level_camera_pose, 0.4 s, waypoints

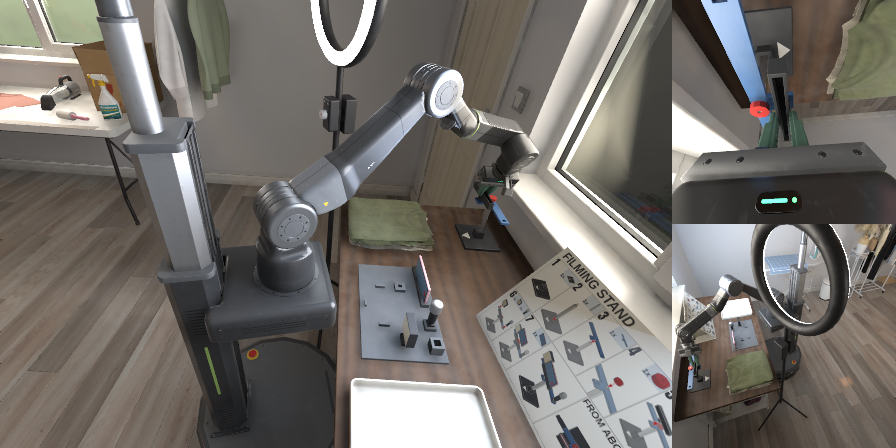R 548 537 972, 2 87 50, -100 0 5, 15. Base. Camera 743, 4 59 81, 100 -6 0
R637634493502587550400500505015 B500500500

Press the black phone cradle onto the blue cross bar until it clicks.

R637637493502587550400500505000
